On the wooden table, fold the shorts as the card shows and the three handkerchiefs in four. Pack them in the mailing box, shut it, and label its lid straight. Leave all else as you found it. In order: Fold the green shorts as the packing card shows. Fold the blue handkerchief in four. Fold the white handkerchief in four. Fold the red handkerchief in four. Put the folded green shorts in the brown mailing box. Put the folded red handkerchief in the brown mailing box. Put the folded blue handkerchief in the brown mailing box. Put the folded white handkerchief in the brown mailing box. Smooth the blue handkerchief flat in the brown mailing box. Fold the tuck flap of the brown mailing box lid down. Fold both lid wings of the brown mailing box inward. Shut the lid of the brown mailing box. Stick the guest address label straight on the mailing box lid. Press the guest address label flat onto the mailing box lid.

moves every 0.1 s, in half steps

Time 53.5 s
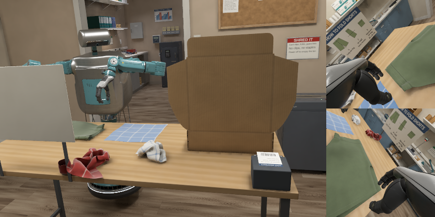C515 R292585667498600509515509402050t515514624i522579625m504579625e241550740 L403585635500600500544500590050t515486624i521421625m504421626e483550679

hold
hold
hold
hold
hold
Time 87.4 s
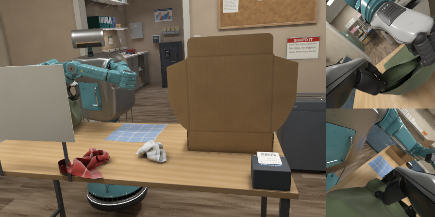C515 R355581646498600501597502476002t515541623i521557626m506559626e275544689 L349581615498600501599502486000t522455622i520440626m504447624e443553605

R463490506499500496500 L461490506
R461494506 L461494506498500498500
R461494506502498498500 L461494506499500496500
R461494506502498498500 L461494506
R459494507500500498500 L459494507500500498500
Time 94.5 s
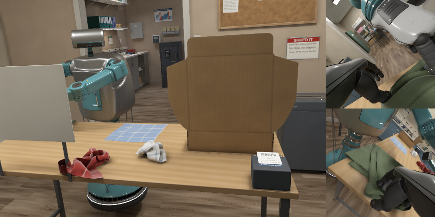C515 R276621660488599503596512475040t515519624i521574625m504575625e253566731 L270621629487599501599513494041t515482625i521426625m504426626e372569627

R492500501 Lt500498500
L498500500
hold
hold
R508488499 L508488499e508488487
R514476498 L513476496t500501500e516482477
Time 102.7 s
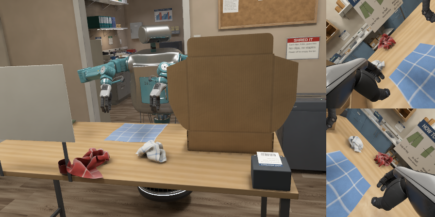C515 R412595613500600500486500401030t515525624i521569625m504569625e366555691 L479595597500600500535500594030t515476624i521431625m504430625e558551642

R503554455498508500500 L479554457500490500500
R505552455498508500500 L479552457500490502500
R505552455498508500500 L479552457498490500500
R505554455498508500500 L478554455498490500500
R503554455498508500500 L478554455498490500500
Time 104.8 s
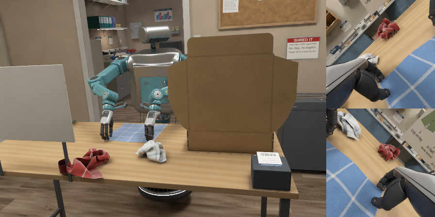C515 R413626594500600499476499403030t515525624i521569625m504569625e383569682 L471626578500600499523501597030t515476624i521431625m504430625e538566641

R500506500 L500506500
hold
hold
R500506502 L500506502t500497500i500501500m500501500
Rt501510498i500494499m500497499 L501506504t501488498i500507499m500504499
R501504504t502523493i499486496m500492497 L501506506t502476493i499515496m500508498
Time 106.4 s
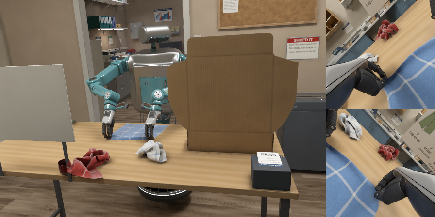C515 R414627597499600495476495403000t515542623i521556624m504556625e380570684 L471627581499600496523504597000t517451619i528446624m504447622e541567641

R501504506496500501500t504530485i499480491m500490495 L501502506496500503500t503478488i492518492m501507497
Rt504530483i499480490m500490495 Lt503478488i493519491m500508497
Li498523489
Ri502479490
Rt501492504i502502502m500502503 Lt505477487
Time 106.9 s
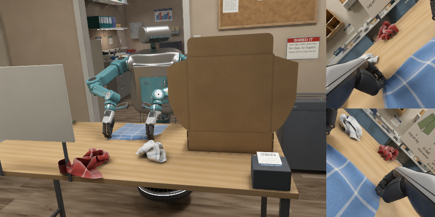C515 R414627598498600494476494403000t514549620i520555624m504552623e379571685 L471627582498600494523506597000t515451619i522444625m503446624e543567641

R500502500t501495504i501499501m500499502 Lm501510495
Ri501498501
Rt501502501i500496500m500496500 Li498524488
Ri500494500m500495500
Ri500493499 Li498524488
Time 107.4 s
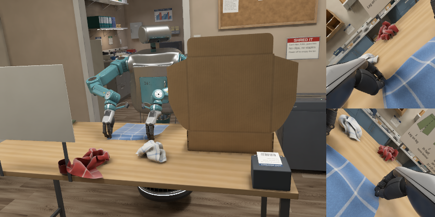C515 R414626598499600494476494403000t515545625i522554627m503550626e379571685 L471627582498600494523506597000t514450620i521444625m503446623e543567641

Ri500492498m501495500
Rt502513495i498488495m501495497
R500496502t504528487i497480490m501490494 L502494502
R501476506t506539478i496473485m501487491 L503474504
R504454510t506537479m502489493 L504454510
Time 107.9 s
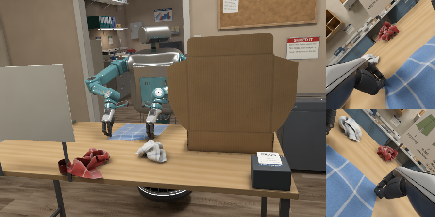C515 R414623598498600494476494403000t513549623i522551625m503547624e379570685 L472623583498600494523506597000t514451620i521444625m503446623e544566641

R507448519t507534480i497474486 L505446517
R508452527498500500500e477476508 L506450525496500501500e524472498
R509454533492502501500t502495501i499500500m501503501 L509454533492502501500
R510462535490502504500t502494501 L510462535492502501500
R509474531492500503500 L509474531492500501500
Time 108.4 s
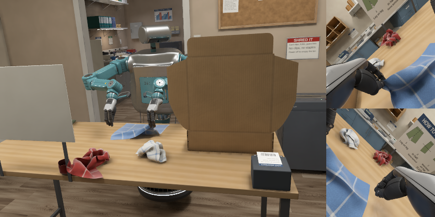C515 R416612605497599489475489404000t514546624i522553626m504548625e373565687 L474612589497599490523511597000t514451620i521444625m503446623e551561641

R506482525494500501500t502509496i499489496m500499499 L508482525494500501500
R506484523496500501500t503521491i498482492m500495497 L508484525496500501500
R505488519496500501500t503523489i498480491m500494496 L507486519496500501500
R504494510t503519491i497483492m501495497
Rt503512494i498487494m501497498 L500500502
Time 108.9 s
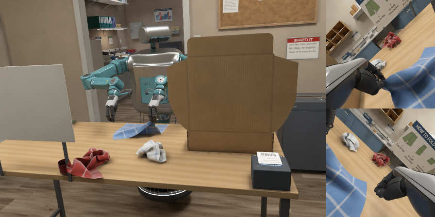C515 R418608610496599485475484404000t514549623i523551626m504548624e370565690 L475608595496599485523515596000t514451620i521444625m503446623e555560642

Rt503513494i498486494
Rt503518491i496485493m500495497
Rt505524487i497479490m501493496
Rt504522488i498480490
Rt504521489i497481491m501494497
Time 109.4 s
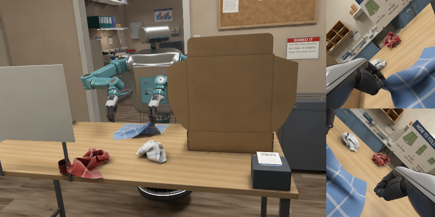C515 R418608610496599485475484404000t515549622i522551626m506548624e370565690 L475608595496599485523515596000t514451620i521444625m503446623e555560642

Rt504524487i497479490m499492496
Rt504525486i496478489m499492495
Rt504521490i497482492m500494497
Rt504512495i498489495m502497499
hold
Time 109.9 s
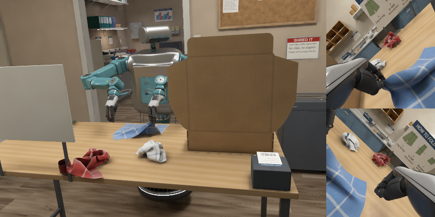C515 R418608610496599485475484404000t513549622i521551626m503548624e370565690 L475608595496599485523515596000t514451620i521444625m503446623e555560642

Rt504508497i500491496m501498499
Rt504511495i499488495m501497498
Rt503513494i499486494m501496498
Rt504516492i498485493m501495497
Rt504518491i497483492
R498504490506500499500t502512495i495489495m500497498 L496510490502500500500
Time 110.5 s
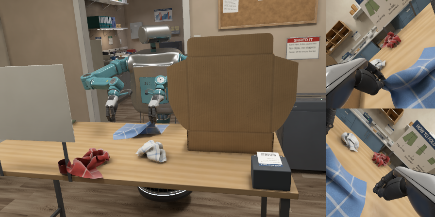C515 R418608610496599485475484404000t515551622i525546624m504548624e370565690 L475608595496599485523515596000t514451620i521444625m503446623e555560642

R495508481510500498500t501501500i495498499m500500499 L492524479506500499500
R493510473512500498500t501487503i499507501m500509501 L491532471508500499500
R493512473513500496500t502487503i500508501m500503501 L489532469508500499500
R492512473513500496500t502485503i500509501m500508502 L489532471508498497500
R492512473513498496500t501487504i500505501m500504502 L489532471508498497500
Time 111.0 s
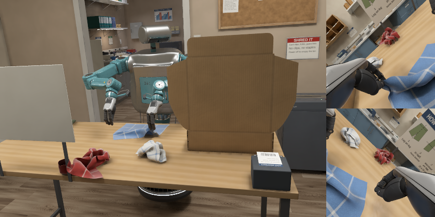C515 R416611604499600496475496403000t514550621i522552624m504551624e374564686 L473616588498600492523508597000t514451620i521444625m503446623e549563641

R493520473t501483504i500508501m500510502 L492532473
R494528475t501486504i500505501m500505502e518502489 L496532476e484508499
R494534475500500500500t501481504i499509501m500511502 L497532480
R492532475t501485501i499510500m500511500 L497530480
R495524485t500483500i499515500m500515500 L496522487
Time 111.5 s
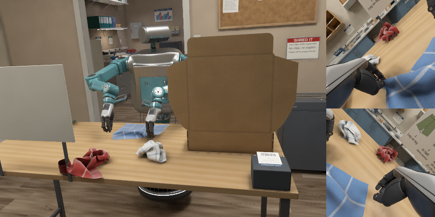C515 R414618597500600500476500403014t515533624i521562625m504561625e380565683 L471624582499600494523506597000t514451620i521444625m503446623e543566641

R499510494t500486500i500514500m500514500 L499508494
Ri500509500
R500500500
hold
hold
hold
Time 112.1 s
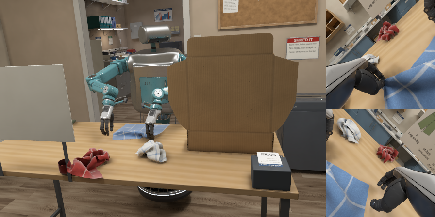C515 R414620597500600500476500403041t515519624i521575625m504575625e380566682 L471625581499600494523506597000t514451620i521444625m503446623e542566641

hold
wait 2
R520506499500490500500t500502500i500499500m500499500
R540514495498480500500i500497500m500497500
R550518496498474500500t501504500i500498500m500499500
R544518497500476500500t501510498i500494499m500497499
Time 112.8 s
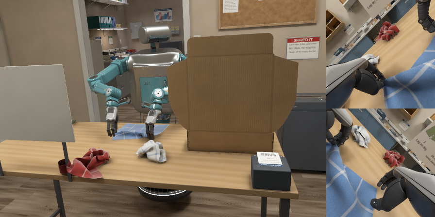C515 R422622596500600499490499401037t515522624i521573625m504574625e383567681 L471625581499600494523506597000t514451620i521444625m503446623e542566641

R529518501500484500500t500502500i500499500m500499500
R511518504t500498500
R501512504
hold
hold
hold
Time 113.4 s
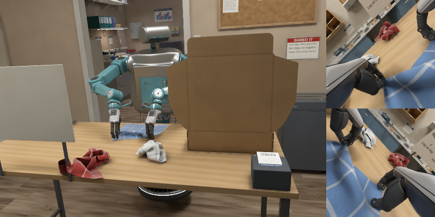C515 R424625596500600499495499400036t515522624i521572625m504573625e384569681 L471625581499600494523506597000t514451620i521444625m503446623e542566641

R500504500
R500508500
R500508500
R500508500
hold
hold
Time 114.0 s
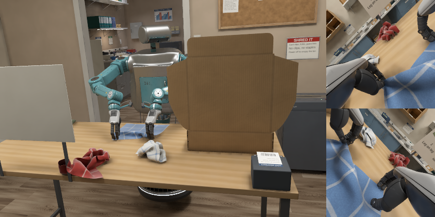C515 R424627596500600499494499400036t515521624i521572625m504572625e384570681 L471625581499600494523506597000t514451620i521444625m503446623e542566641

Rt500500501
hold
Rm501500500
hold
R500506502t500503500i500498500m500499500
R501506504t501509498i500495499m500497499
R499506506t500501500i500499500m500499500
R499506506t501509498i500495499m500497499
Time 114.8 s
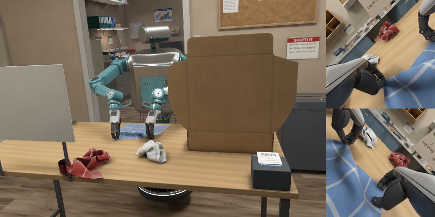C515 R425627597500600499495499400029t515526624i521569625m504571625e384570682 L471625581499600494523506597000t514451620i521444625m503446623e542566641

R499504504t500499501i500500501m500499501
R499504504t500501500i500499500m500499500
R499504504t501515496i499490498m500495499
R499504506t503529489i499480493m500489496
R499504506t504533485i499477491m500487495
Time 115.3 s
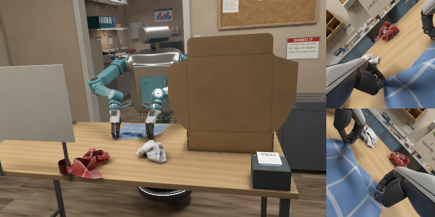C515 R425627598500600499494499400001t516543619i520557622m504562623e383571682 L471625581499600494523506597000t514451620i521444625m503446623e542566641

R501502506498500500500t503523489m500490497
R501500506t503520490i500485494m500494499
R501500506498500500500t503520490i500484494m500496500
R501502504498500500500t503521489i499482493m500495499
R501502504498500500500t503521489i498481492m500494498
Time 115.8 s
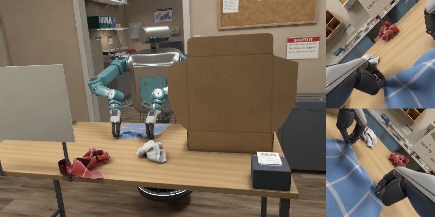C515 R425627600500600497494497400000t516545619i521558623m504556622e382571683 L471625581499600494523506597000t514451620i521444625m503446623e542566641

R499502506498500500500t503522489i499480492
R499502506498500500500t505523488i501479491m501494498
R499504506496500501500i501478491m501493498
R501502506494500501500t504522488m501492497
Rt504522488m500491497e492498503
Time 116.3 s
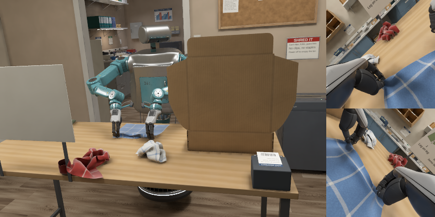C515 R425627601499600494495494400000t512548619i520555623m504556623e380572685 L471625581499600494523506597000t514451620i521444625m503446623e542566641

Ri500480490
Rt508522488m501490496
Ri501479490
Rt507523488m501489495
Ri498479490
hold
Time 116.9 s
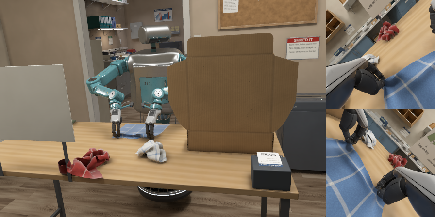C515 R425627601499600493495493400000t512549620i522554624m504558625e379571685 L471625581499600494523506597000t514451620i521444625m503446623e543566641

Rt507523487m501488494
Ri497479490m501487494
hold
hold
Rt507524487
hold
Rt507524486
Rt507524486i497479489m501486493
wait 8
R482492501500510498500 L502492502
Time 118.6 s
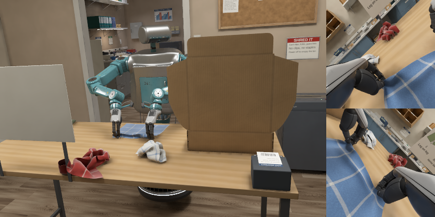C515 R425627601499600493494493400000t512549620i521553624m504558625e379571685 L471625581499600494523506597000t514451620i521444625m503446623e543566641

R466480502502518498500 L503482506
R460472501502520500500 L503476508
R464470502502520500500 L505476507
R477466508502514502500 L510470511
R488464516 L515460518
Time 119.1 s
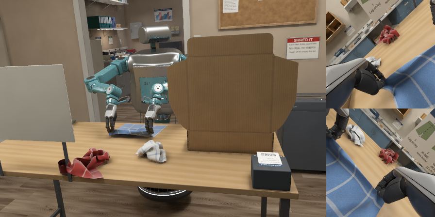C515 R418620602500600495480495402000t512549620i521554624m505557625e376569686 L471619584498600494524506597000t515451620i521444625m503447623e545564641

R496462525496502503500 L520456525496498501500e533476501
R499464531490502504500 L521460529492500501500
R499474531490504504500 L521470527490500500500
R498484527492504503500e482492511 L518480523492498499500
R498488523494502503500 L517486519494498499500
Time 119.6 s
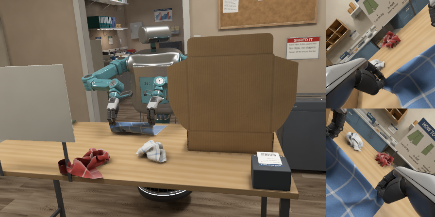C515 R420612608498599488478488403000t512549620i521553624m505557625e372566688 L473609592496599488524513596000t515451620i522444625m503447623e552560641

R496488523495502505500 L517486519494498501500
R498490525495502505500 L518488521494498501500
R498492525494502503500 L518490525496500499500t505476486m502509496
R498494525496502503500 L520492523494500499500
R498494527496502503500 L518492523494498499500
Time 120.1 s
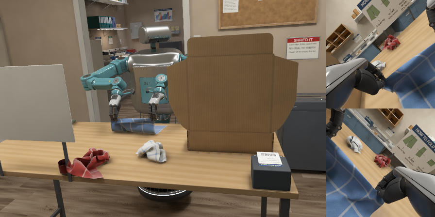C515 R422608615496598482478482404000t512549620i521553624m505557625e369566691 L476606599494598482525519595000t515451620i522444625m503447624e557560643

R499496529494502503500 L518494525494498501500i498525488
R499496529494502503500 L519496527494498501500m501510495e519496507
R498498527494502503500 L518498525494498499500
R498500527494502503500 L518498525494498499500t505475486
R499502529494502503500 L519500527494500499500
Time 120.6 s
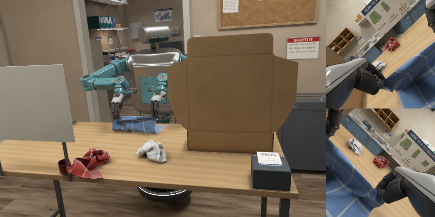C515 R424607622495597476477476406000t512549620i521553624m505557625e367568693 L478604607493597476525525594000t515451620i521444625m503448624e561560644

R499502529494502503500 L519502527494500501500
R501504528495504505500t507525486 L520504525494498501500i498526487
R500506526495504505500 L518506525494498499500t505475485
R498508527494502503500e495502507 L518508525494498499500
R498510527494502503500 L518510525494498501500m502510495
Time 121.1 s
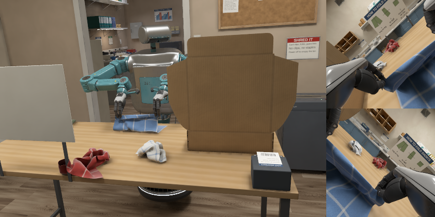C515 R426608629493595471477470407000t512549620i521554624m505558625e367570695 L480605615491595471525530592000t515451621i522444626m503448624e564562646

R498510527494502503500 L518512525494498499500
R498512527494502503500 L518514525494498499500t505474485
R499516533493504505500 L520520533492500499500e512512510
R503524540491504506500 L523528541490500502500m501510494e516520514
R505532540488504504500 L523536541488500502500e512530514
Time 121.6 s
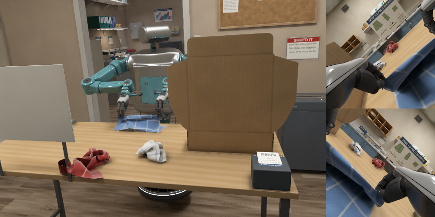C515 R428612637491593464476463410000t512549620i521554624m505558625e367574696 L483610624489593464525537589000t515451621i522444626m505448624e566567648

R502534534488504504500 L520538535488498502500e509534515
R497522521 L515526520
hold
hold
R492504499500500502500
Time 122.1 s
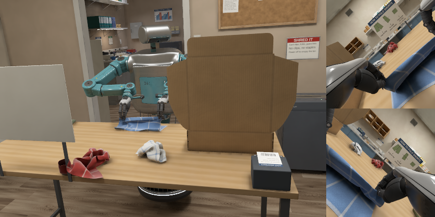C515 R429615640490591460476459412000t512549620i521554624m505558625e368578698 L484614628488591461525541588000t515451621i522444626m505448624e567571650

hold
R492502501
R492502501500502502500
R494504503498504502500 L506506497496500499500
R499510508496506503500 L504512497492502499500
R504514513496506503500 L502516500490504502500
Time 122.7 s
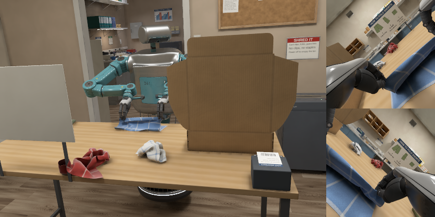C515 R429616641488590459475457413000t512549620i521554624m505557625e369579698 L484615628487590458525544586000t515451621i522444626m505448624e567572650

R509514515496508503500 L500518500490506502500
R509518515496508503500 L502522500492506501500
R508524513496506501500 L504530499496504501500
R508528513498504500500 L506534499496504501500
R509530515500504500500 L508536499496504501500e510508509
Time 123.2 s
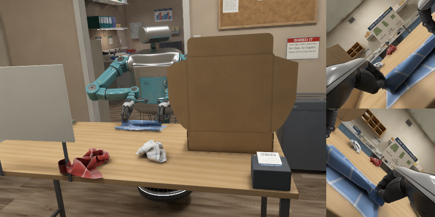C515 R431621644485589457471455416000t512549620i521554624m505557625e373585697 L484621628484587454529549582000t515451621i522444626m505448624e569576652

R508524511500504500500 L508530499498504500500
R503512506
hold
hold
Rt507522488i498480490m500487494 Lt504477487i497524489m500509495
R500498500502500500500t505508496i499489495m500493496 L502500500502500500500t502490495i498514494m499503497
